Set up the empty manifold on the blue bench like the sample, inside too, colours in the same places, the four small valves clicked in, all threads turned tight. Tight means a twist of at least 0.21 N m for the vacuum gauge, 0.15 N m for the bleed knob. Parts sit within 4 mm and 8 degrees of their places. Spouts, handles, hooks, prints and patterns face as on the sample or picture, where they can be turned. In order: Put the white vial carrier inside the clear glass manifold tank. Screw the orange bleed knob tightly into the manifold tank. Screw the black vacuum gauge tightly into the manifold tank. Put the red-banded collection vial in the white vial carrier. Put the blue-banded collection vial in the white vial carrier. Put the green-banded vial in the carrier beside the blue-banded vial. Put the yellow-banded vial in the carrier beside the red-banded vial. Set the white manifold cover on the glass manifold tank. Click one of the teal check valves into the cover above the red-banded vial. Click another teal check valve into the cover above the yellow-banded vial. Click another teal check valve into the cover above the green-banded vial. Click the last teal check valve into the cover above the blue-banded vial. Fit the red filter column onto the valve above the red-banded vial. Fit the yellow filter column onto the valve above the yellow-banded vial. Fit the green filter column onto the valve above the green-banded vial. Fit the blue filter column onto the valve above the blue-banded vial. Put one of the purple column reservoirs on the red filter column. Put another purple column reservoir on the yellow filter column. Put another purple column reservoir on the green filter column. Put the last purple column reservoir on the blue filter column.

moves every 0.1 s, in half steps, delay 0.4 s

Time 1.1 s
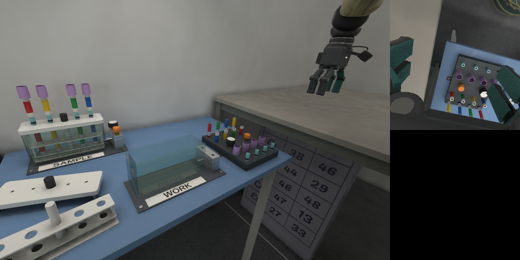C524 R617526404500600499417500445112e570436298

hold
R498500501
R492502503
R482506509501498497500e498500501
R472508515501498494500e498500501
R458512520501498494500e498502504
R447516524500496493500e496504505
R433520528502496492500e496504505
R420524531505496492500e496502505
R406524531507494493500e496502505
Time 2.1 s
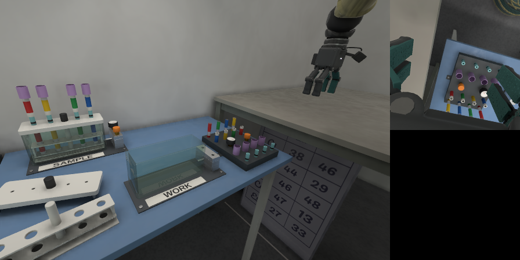C524 R613527406502600500417501444112e570436299

R392526531507492493500e496504505
R377526530510492494500e496504505
R363528527512492497500e496504505
R351526519514490500500e496502505
R340524509514490503500e496502505
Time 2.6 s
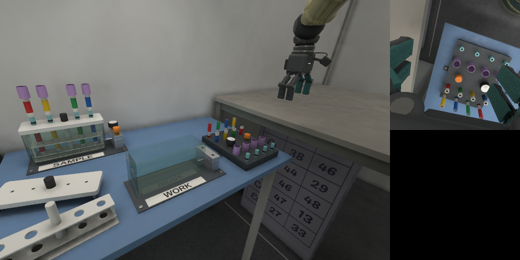C524 R594533414510600503420509441112e568437300

R330520501516490506500e498502504
R323518489515490509500e498502504
R318512478516488514500e499502503
R317508465515488516500e499502503
R319502454513490520500e499502503
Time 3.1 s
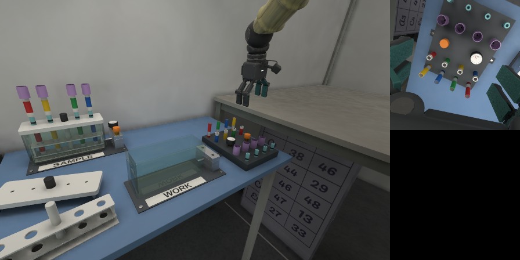C524 R556540421513598514425519436112e565439302

R323496444511490521500e500500504
R331490434509490522500e502500503
R339484429507490526500e502500503
R353480425504490526500e504500502
R369476424503490524500e505498504
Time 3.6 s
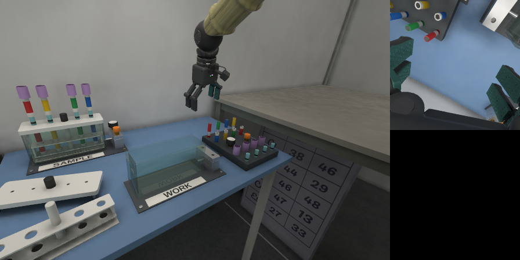C524 R508543414500596528429520432112e563440302

R384476425501492523500e505498504
R400474431499494522500e505498504
R418476438500494519500e505500504
R437478450500496514500e505498504
R455482462499496513500e505498504
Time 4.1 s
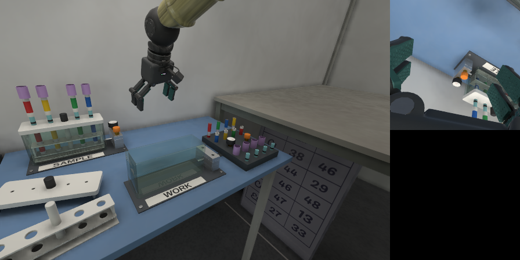C524 R466540395479592534432511427112e562441302

R471488476e505500504
R485496488499498506500
hold
hold
hold
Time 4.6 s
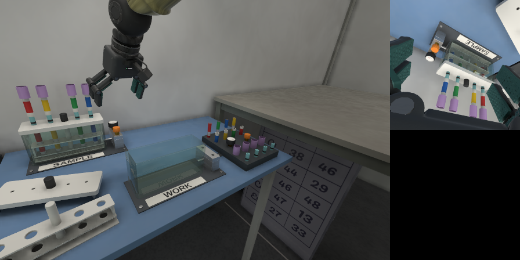C524 R445534380464587533434501425112e561441302

hold
R497508481494502494460
R496518460489504490460
R492526443488506489460e486506500
R490532433487506487460e494508516
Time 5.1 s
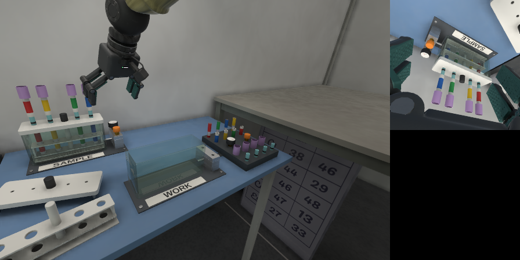C524 R443533379462587532435499424112e562441303

R490538424487504487461e493510519
R489542415487504487500e490512518
R486542407488504489500e488512519
R487544404488504489500e481514515
R488546406487504487500e476518515
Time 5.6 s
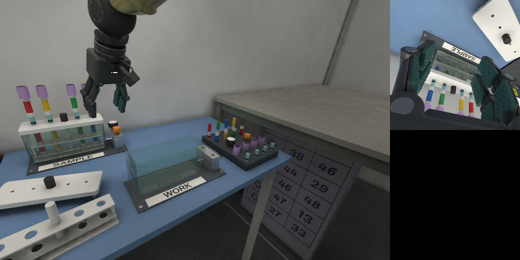C524 R442538367470592526432498427057e560442303

R488544406487506487500e473522513
R487544409487506487500e471524518
R488540413487504487500e471526521
R489536422485504488500e469528522
R490532433487504487500e472532530
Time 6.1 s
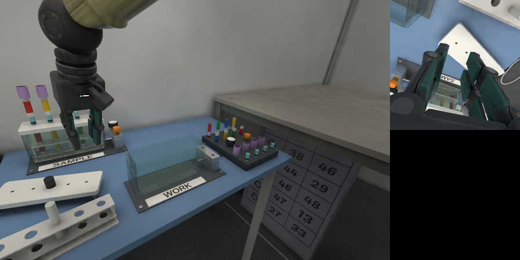C524 R438550343482597516429499430030e555446306

R494524449487504487500e474532530
R496516464488504489500e478526518
R499508479493502493500
hold
hold
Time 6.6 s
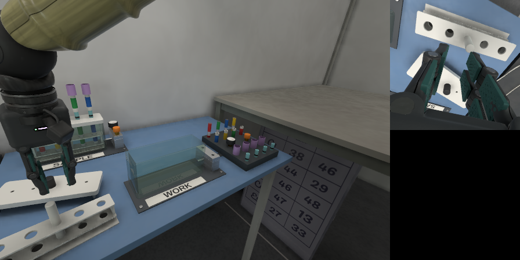C524 R435561321495600506425500433030e547453311

hold
hold
R498510501e498506511
R498522501e494514525
R499538503e493522533
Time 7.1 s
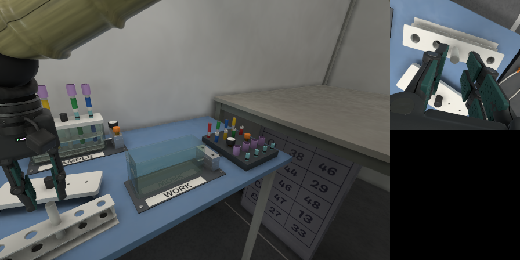C524 R435563316500600501424501435030e544456313

R498548501498502501500e488524526
R499546498
R500540500500500500500
R500528500
R500518500
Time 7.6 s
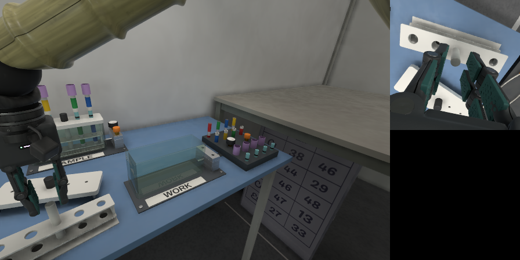C524 R435568316500600501424501435030e543459318

hold
R502502499
hold
hold
R500498500500500500479
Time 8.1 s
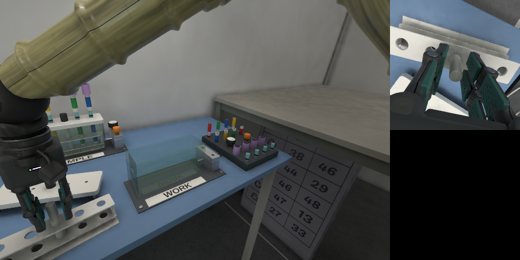C524 R434577316500600500424500435030e540463319

hold
hold
R500500500
R500498500
R500488500500500500497
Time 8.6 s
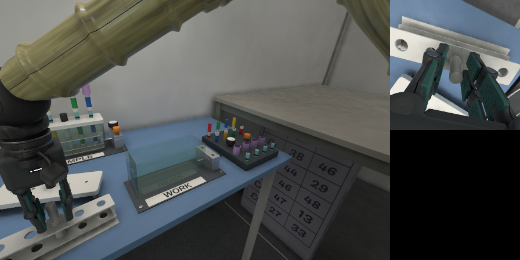C524 R434577316500600500424500435025e540463319

R501472502500500500497
R505448504500500500497
R510424508500500500497e533474503
R515406516499502498500e540472508
R519400523e544470505
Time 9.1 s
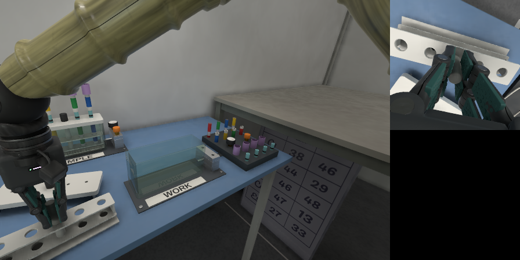C524 R434576316500600500424500435012e540462319

R528400532499504498500e548470508
R536406539498504497500
R548420553498504497500
R557438563498504497500
R565456573
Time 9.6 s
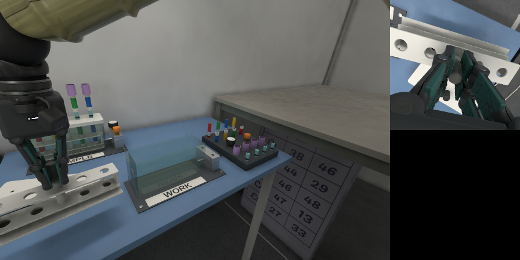C524 R438554320501600500423500436012e549456320

R570470581498504497500e566488541
R574482583498504497500e565494546
R575492585498504497500e566496544
R576500582498504497500e561500540
R573506582500504496500e557502537
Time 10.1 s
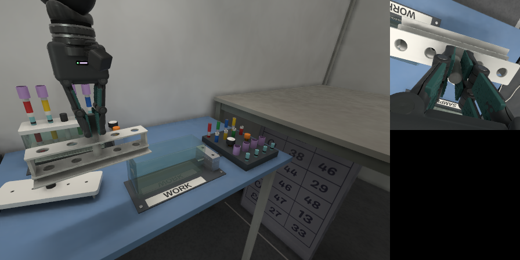C524 R451537334503600498421501439012e565449325

R568514578e550504534
R563522569500504496500e545506533
R551526555498504497500
R537528540498504497500
R519524523
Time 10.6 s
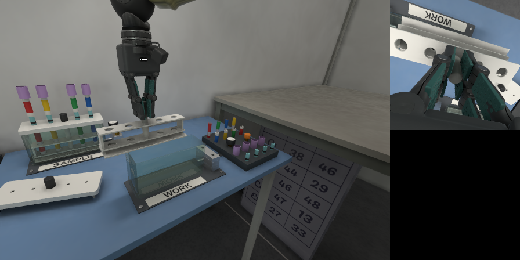C524 R471535357505600496419502442012e582448337

R509516511
R502508503
R500502500
hold
hold
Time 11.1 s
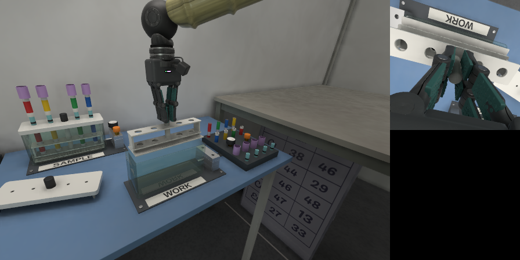C524 R484543371508600494417503444012e590450344

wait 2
R500500500
R503502501500498500500
R503504501
R503506501
R498506501
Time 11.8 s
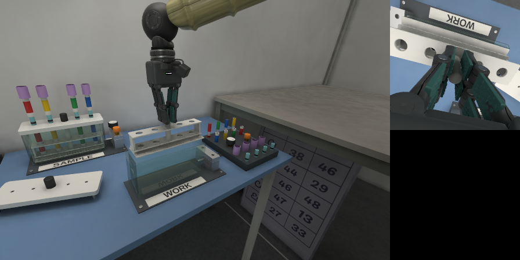C524 R484543371508600494417503444012e590450344

R494506502
R491506501
R494508502
R499508498
R503508498502500503500
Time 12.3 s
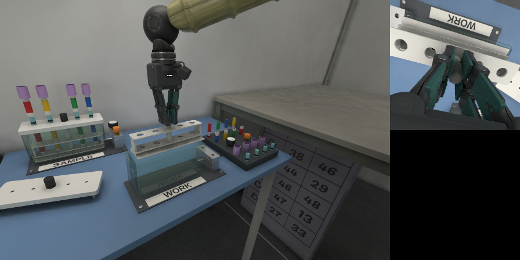C524 R484545371508600494418503443012e590451345

R505506497
R505506497502500503500
hold
hold
hold
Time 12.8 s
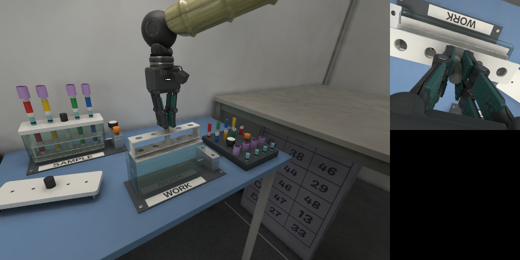C524 R483548372507600495418503443012e589451345

R506512494504500507500
R509530492510500512500e526492496
R508548495508500509500e511500502
R504562500e492510510
R498570501e482516516
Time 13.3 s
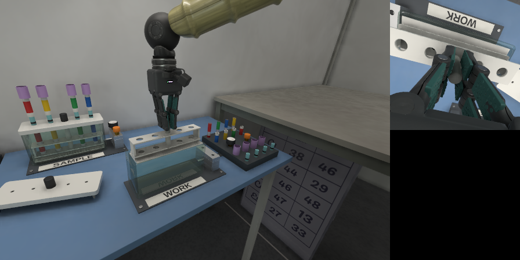C524 R484548371506600496418502443012e590451345

R500568500e479518516
R502556499e481516512
R502546499e485512510
R500532500e487508506
R500518500
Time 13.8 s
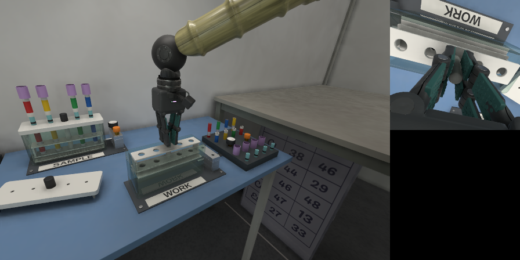C524 R485562370500600500418500443012e591452347

hold
R502500499
hold
hold
R501500502500500500526
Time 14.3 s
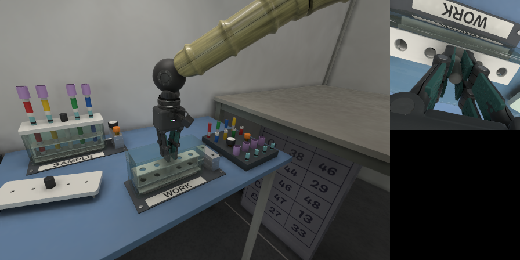C524 R485574370500600500418500443012e587455349

hold
hold
hold
R499496498
R499480498
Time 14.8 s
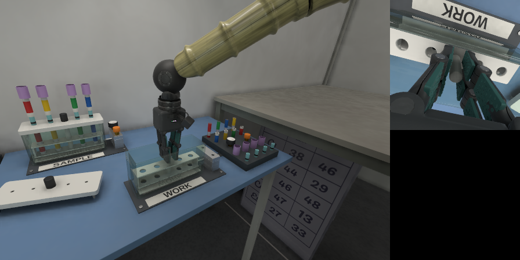C524 R486574370499600500418500443026e587455349

R499460498
R500438500
R504426502e529480486
R517432513e538484493
R532448525e545488500
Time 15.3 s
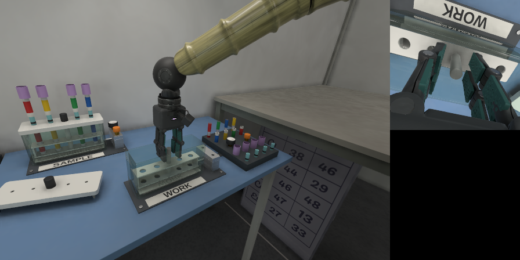C524 R485571370500600500418500443038e587455349

R548466538e552494507
R560482547e558500513
R570494555e563504517
R575502559e565508520
R580512563e566512522
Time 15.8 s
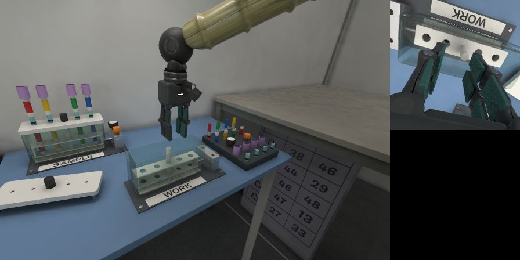C524 R490555374499600500418500443038e596450346

R584518565e567514524
R587520566e566516522
R588522568e566520522
R588524568e565524520
R586526569e562524520
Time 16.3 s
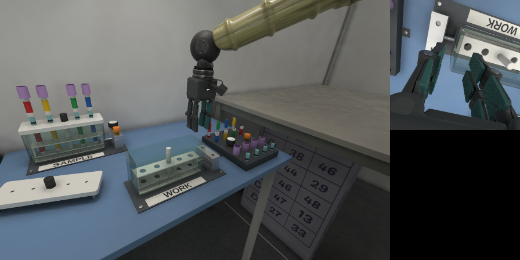C524 R510555390499600500418499443038e613452351

R587528566e559526519
R586528564e558526517
R584528565e556528517
R584528565e553530516
R579528561e549530514
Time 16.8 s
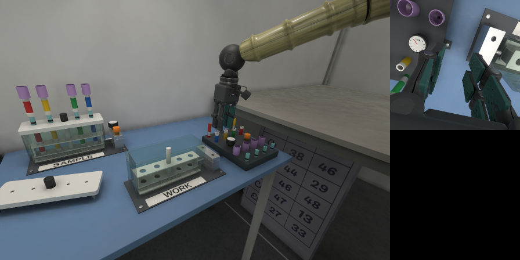C524 R534562408499600500418499443038e632458357

R574526557e544528513
R565522551e538524511
R556520543e530522510
R542514533e523516507
R528510522e515512505
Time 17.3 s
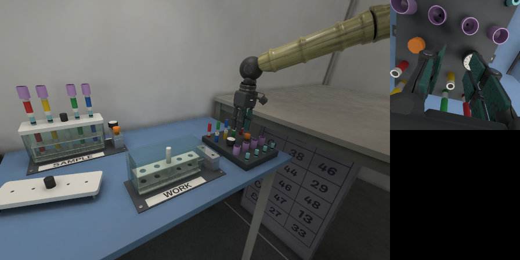C524 R557570425499600499418499443038e648466362

R514504510502500499500e506504501
hold
hold
hold
hold
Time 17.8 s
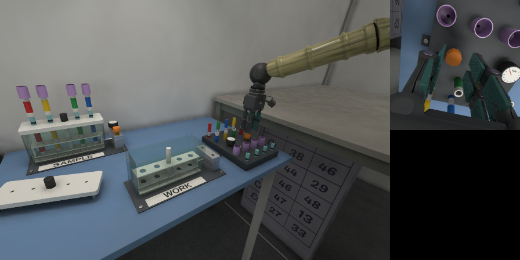C524 R569574435499600499418499443038e656472365

hold
R498508501
R497520502
R497532502
R497536499
R499530498e498512511
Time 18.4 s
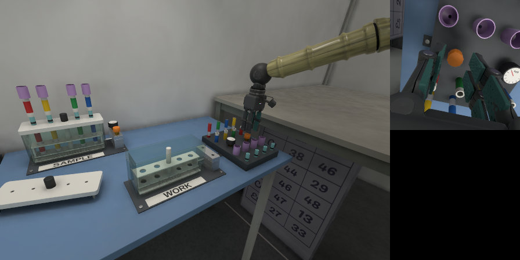C524 R569575435500600500418500443038e656472365

R499520498e501510509
Re500506504
hold
R499498498
hold
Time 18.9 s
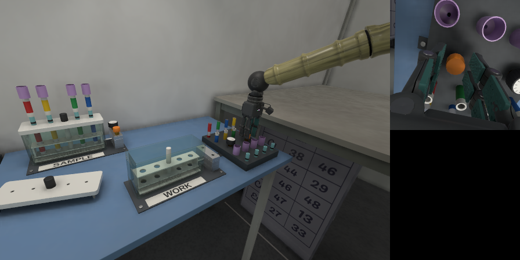C524 R569583435500600500418500443038e654474367

R500500500500500500480
hold
hold
hold
R499496498
R499488498500500500492
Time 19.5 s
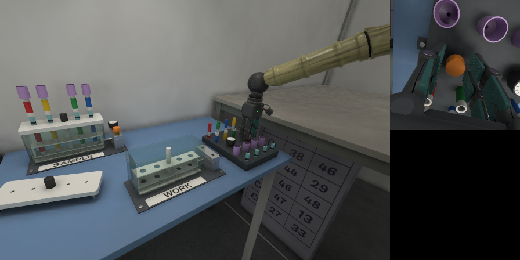C524 R569583435500600500418500443038e654475368

R499476498
R499466498
R497460495502494499500
R487460487502456499500e517504497
R479462478500418500500e526520507
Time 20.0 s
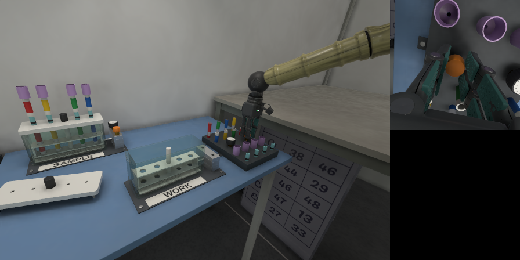C524 R569582435500600500418500443025e654474367

R471468469500400500500e524524511
R463470460500396500500e516522511
R455470451500396500500e506518510
R451470448500396500500e500516512
R449472445500396500500e496514512
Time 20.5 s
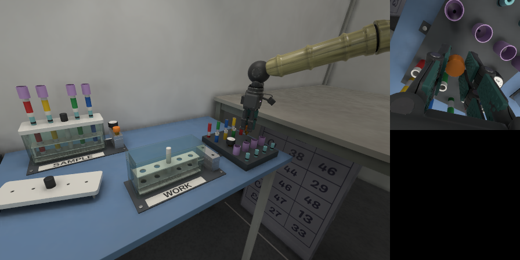C524 R566572432500600500447500415025e658474366

R448476443500396500500e490512514
R444478441500396500500e485512514
R444476441500396500500e481512515
R444480441500396500500e477512517
R445480440500396500500e476510518
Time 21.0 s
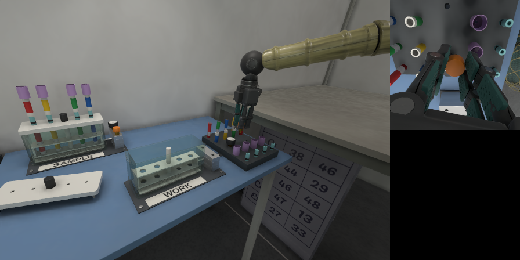C524 R553564419500600500542500409025e659479369

R448484443498396501500e473512517
R449486445498396501500e470512516
R451490448500396500500e471516518
R456492452500396500500e472518520
R463498460500396500500e475520520
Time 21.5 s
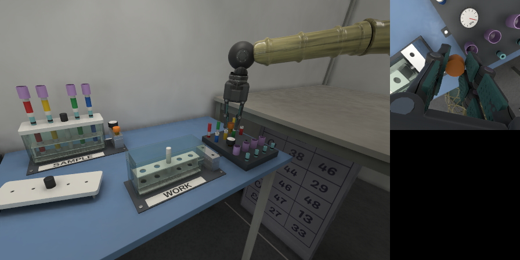C524 R538558403500600501599500484025e653481373

R469504465498396501500e478524521
R477514474498396501500e485530521
R486522485500404500500e491536523
R493530493500440500500
R496540498500478500500
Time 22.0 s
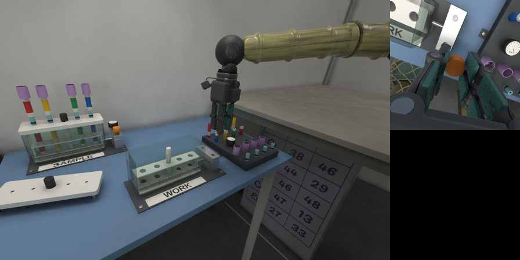C524 R526556390500600501568499573025e645485378

R500544500
R500542500
R500532500
R499522498
R499510498
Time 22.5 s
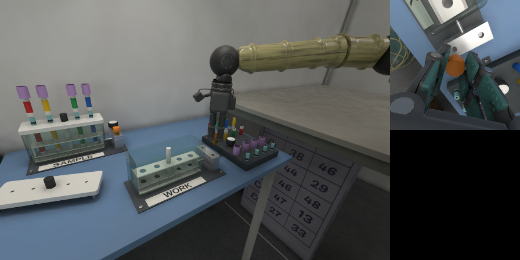C524 R523565388501600500518500598025e642492383

hold
hold
R500500500
R499504498
R497508495
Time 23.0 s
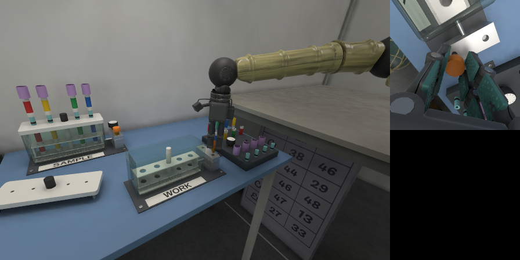C524 R523571388500600500519500598025e642495384

R497510495
R499508498
R500508500
R500508500
R497508499
R497506499
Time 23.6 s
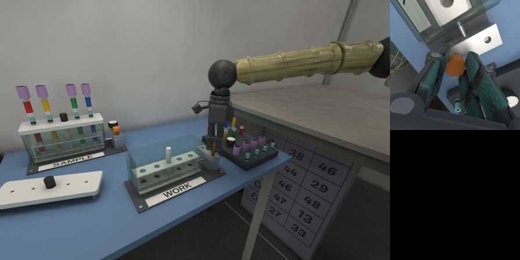C524 R523573387500600500519500598025e641495384

R500504500
hold
hold
R499502498
R499504498
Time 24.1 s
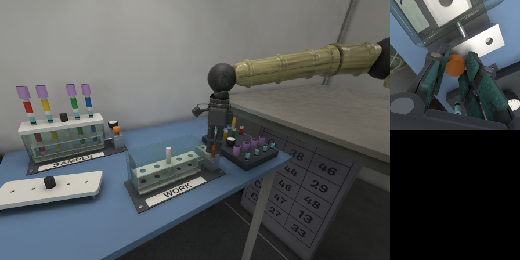C524 R523575387501600500519500598025e640495385

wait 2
R499504498500544500500e501496497
R499504498500588500500
R499504498500606500500e496472486
R499504498500608500500
R499504498500608500500
R499504498500602500500e490468485
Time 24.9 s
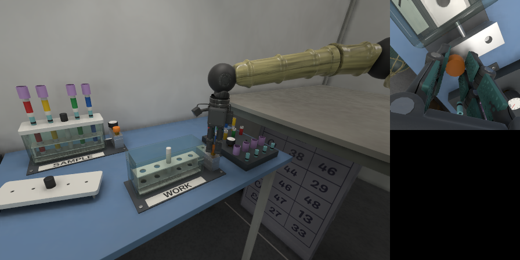C524 R523575387500600500531500595025e641495384

R499504498500578500500
R499504498498552501500
R499504498500538500500
R499504498500536500500
R499504498498536501500
